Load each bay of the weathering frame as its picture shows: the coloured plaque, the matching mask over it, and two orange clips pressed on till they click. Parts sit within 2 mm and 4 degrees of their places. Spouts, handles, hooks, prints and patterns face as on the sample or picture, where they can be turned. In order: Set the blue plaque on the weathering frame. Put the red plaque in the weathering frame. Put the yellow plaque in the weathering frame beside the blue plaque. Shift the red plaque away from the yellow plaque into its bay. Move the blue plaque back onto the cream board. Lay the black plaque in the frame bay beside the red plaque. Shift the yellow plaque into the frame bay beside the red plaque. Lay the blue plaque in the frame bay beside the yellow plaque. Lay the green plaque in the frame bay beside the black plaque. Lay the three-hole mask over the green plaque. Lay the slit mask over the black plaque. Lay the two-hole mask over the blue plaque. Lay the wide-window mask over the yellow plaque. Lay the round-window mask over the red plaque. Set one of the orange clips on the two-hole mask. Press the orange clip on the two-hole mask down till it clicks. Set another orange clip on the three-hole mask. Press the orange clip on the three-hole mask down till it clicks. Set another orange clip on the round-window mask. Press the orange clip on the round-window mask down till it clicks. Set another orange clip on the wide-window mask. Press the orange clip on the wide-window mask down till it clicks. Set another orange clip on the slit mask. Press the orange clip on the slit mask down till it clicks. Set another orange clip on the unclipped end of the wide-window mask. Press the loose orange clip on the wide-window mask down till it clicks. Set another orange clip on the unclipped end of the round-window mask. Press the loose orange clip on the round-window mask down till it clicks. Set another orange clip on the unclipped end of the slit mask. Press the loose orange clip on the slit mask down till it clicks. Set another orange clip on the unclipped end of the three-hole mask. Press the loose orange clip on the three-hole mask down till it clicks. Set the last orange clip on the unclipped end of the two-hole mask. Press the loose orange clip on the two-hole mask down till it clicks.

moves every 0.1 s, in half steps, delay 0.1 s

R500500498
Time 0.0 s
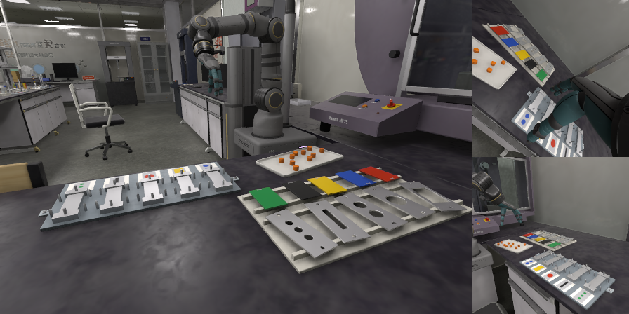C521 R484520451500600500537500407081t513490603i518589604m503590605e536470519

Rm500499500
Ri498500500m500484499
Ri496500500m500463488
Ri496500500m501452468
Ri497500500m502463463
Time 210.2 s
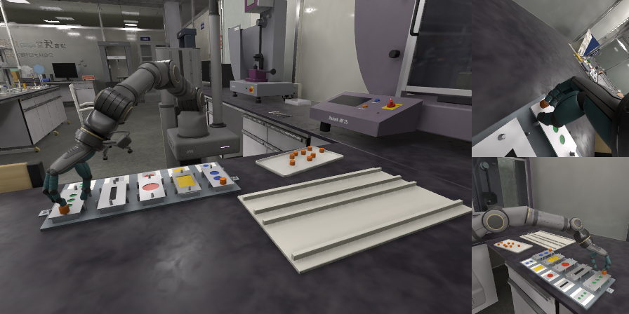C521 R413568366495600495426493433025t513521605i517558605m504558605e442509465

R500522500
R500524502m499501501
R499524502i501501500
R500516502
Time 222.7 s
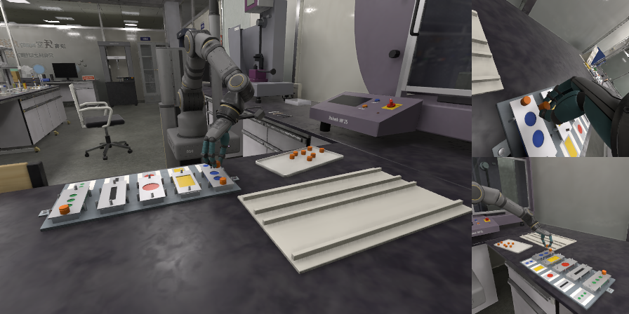C521 R485562401496600495434494425012t513527604i518552606m504551605e469483488

R377498423498512500500
R377500424499514502500
R380502426500512500500
R387506432500512500500
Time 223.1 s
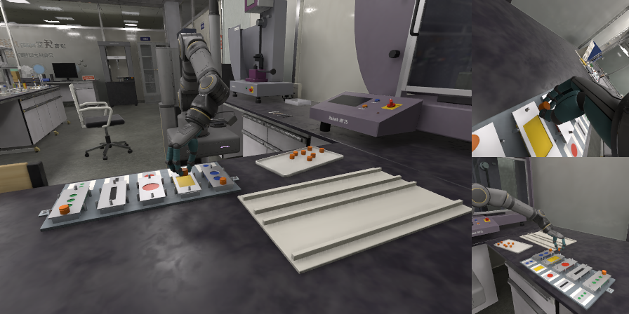C521 R466562389495600495429493430012t513527604i518552606m504551605e463487482

R409512446
R435518460498506500500
R463520476
R481520488
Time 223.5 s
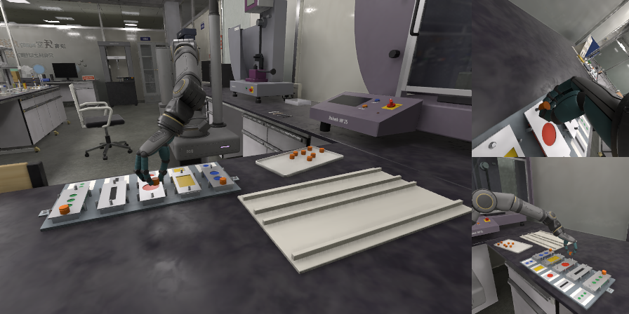C521 R452564381495600496426493433012t513527604i518552606m504551605e459492475

R493514496
hold
hold
hold
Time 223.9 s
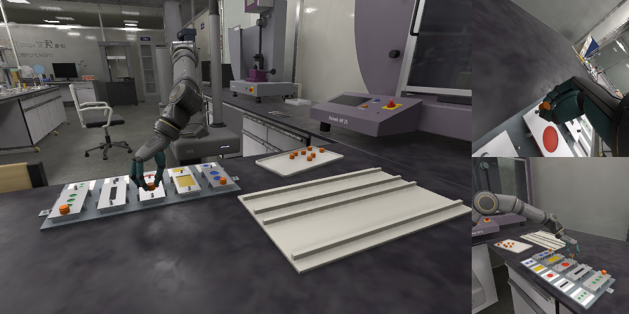C521 R451566380495600495425493434012t513527604i518552606m504551605e458494474

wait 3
R502498501
hold
hold
R500500500
hold
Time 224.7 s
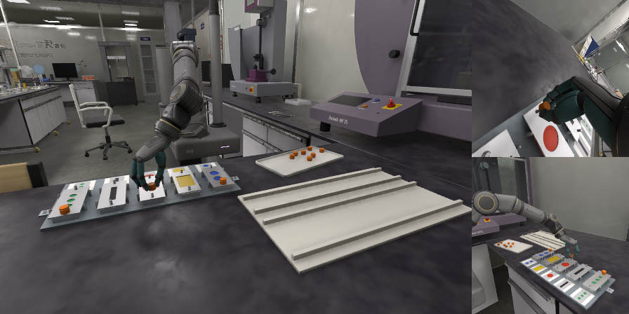C521 R451566380495600495425493434012t513527604i518552606m504551605e458493474

hold
R499506502
R497512503
R497514503498500500500
R499516502
R500516502
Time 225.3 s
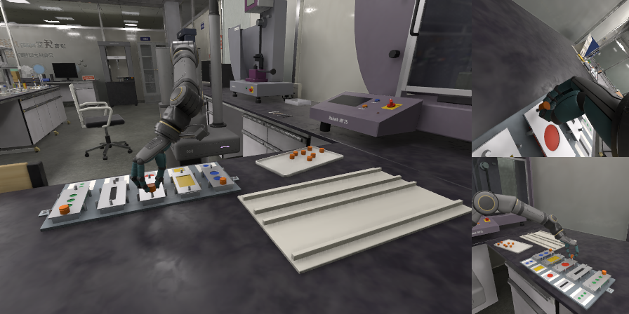C521 R451568380495600495425493434012t513527604i518552606m504551605e458494474

R500518500
R500514500t503505498i499494498
hold
hold
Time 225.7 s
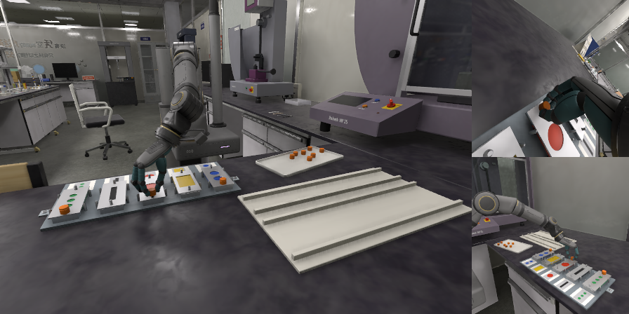C521 R451570380494600494425492434012t513527604i518552606m504551605e459494473

hold
hold
Rt500502500i500497499
Rt499500500i500499500
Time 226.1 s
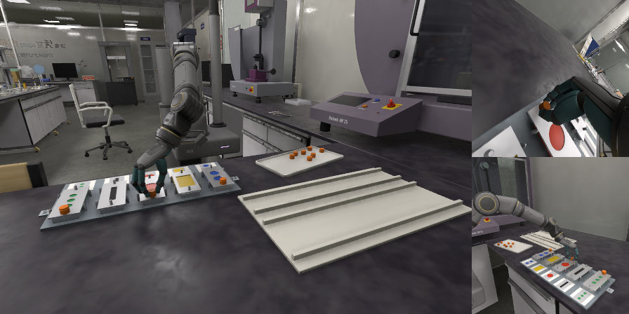C521 R451571380494600494425492434012t514527604i518553606m504551605e459494473

Rt500499500i500501500m500501500
Rt500498500i500502500m500502500
Rt501498500i500502500m500503500
Rt501497500i500503500m500504500
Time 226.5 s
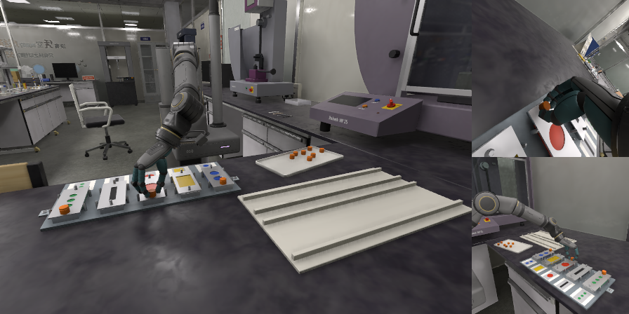C521 R451571380494600494425492434014t513526604i518554606m504552605e459494473

Ri500503500m500504500
Rt500497500i500503499m500504500
Rt499497500
hold
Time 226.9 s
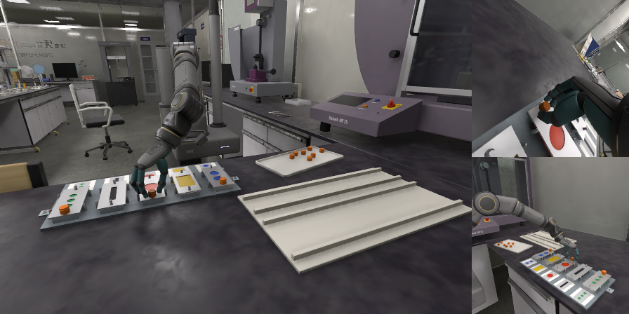C521 R451571380494600494425492434021t514523604i518558606m504556605e459494473

R500492498
R501476496
R509470502502500500500
R524478515e513488513
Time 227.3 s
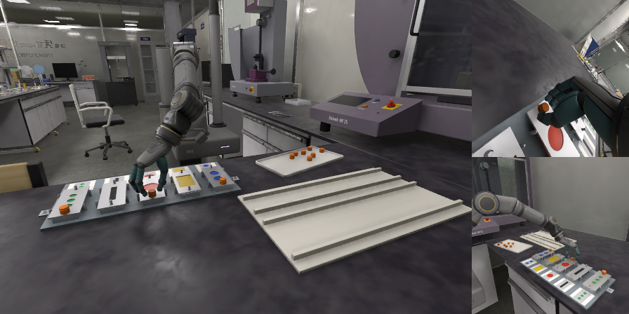C521 R451569380494600494426492434024t513521604i518559605m504558605e459494473

R528490522504500499500
R520502516i500499500
R510508506
R500516502
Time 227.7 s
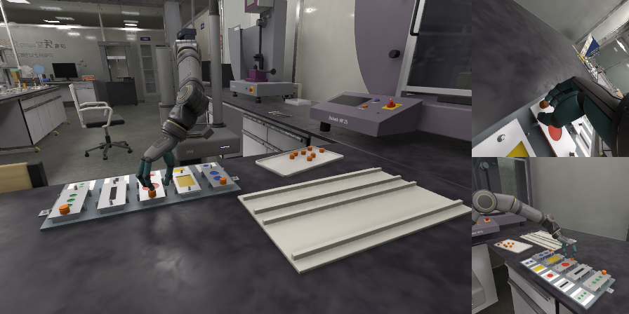C521 R454568383495600496425493434024t513521604i518558605m504558605e460492475

R500520500
R500522500m500501501
R500524500
R500524500i500501501
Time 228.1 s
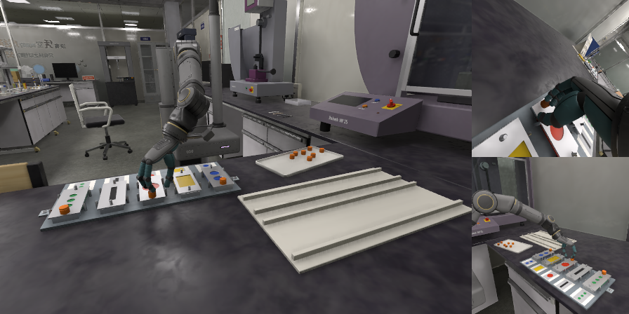C521 R454569382495600495426492434024t513521604i518557605m504557604e461493475

R500516502
R500500502m500502502
R493494496i499502501
R478494485m500502502
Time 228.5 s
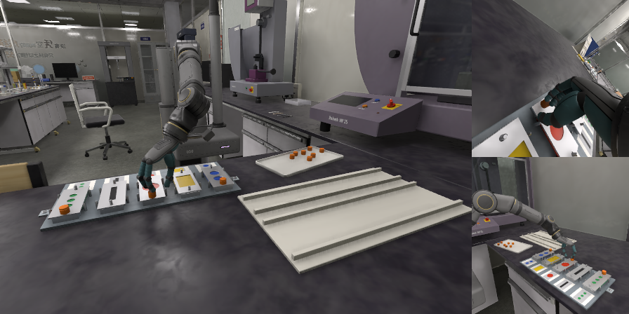C521 R455568383494600495426492434024t513521604i518558605m504558605e461493475

R472496478
R477502483
R489510490i501499499m500500499
R495520497m500499499
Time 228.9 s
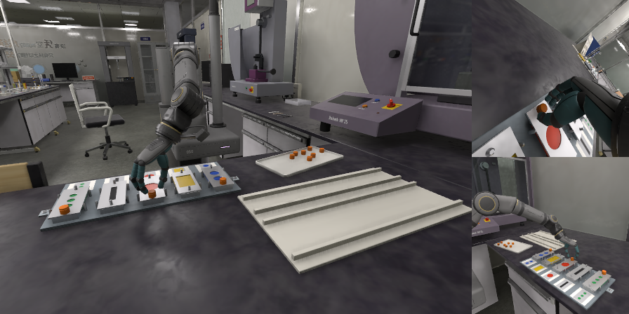C521 R451568380495600496425494434026t513521604i517559606m504559607e459494473

R498522499
hold
R500508500
hold
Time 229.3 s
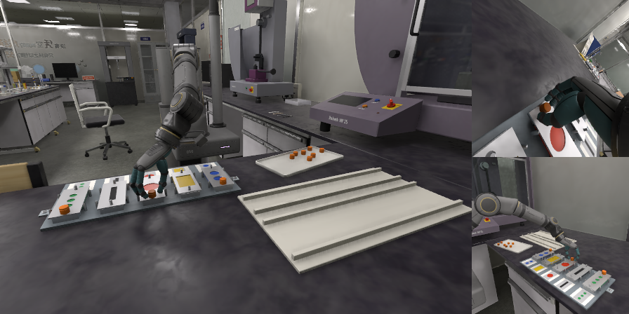C521 R451571380495600496425494434025t513521604i518558605m504558606e459495472

hold
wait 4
Rt500501500i500499500m500496499
Rt500504500i500493500m500494499
Ri500491501
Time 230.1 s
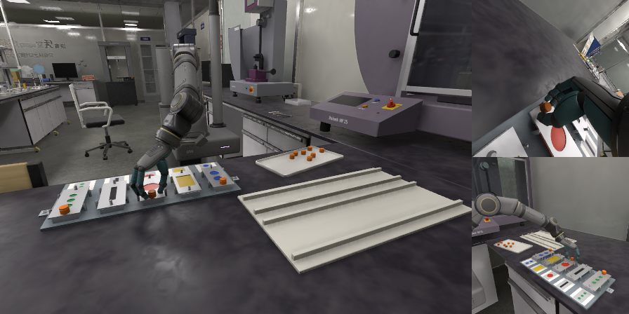C521 R451572380495600496425494434024t513521604i518558605m504558605e459496472

Ri500496500m500495500
Rt499503501m500496501
Rt499503500i500501499
Rt500504500m500499500
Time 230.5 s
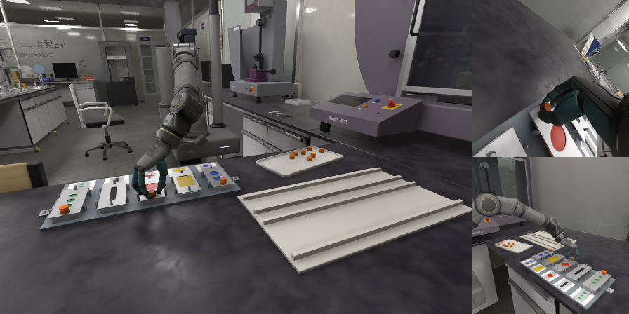C521 R451571380495600496425493434015t513525604i518552605m504552605e459496472

Rt500503499i499498500m500498499
Rt501507498i499494499m500497498
hold
Rt501507498i500494498m500496498
R500496500t501508498i500494498
R500492500t501509497i500493498
Rt500510497m500495499
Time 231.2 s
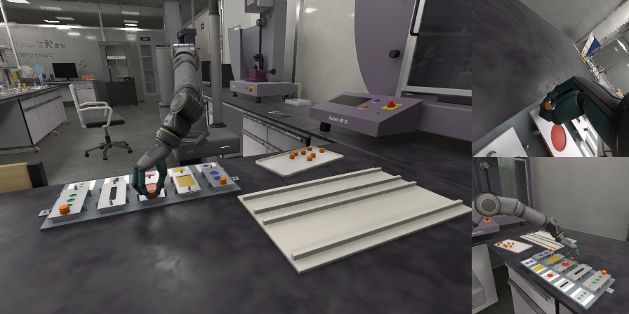C521 R451572380495600496425494434010t513528604i518551605m503550605e459496472

Rt501511497i499493498
Rt501512496i499492497m500494498
Rt501514495i499491496
Ri499490496m501494497
Rt501515495
Rt501511496i500493498m501496498
Rt500504499i500498499m500498499
Rt500499500i500501500m499500500
Rt500499500i500501500m499501500
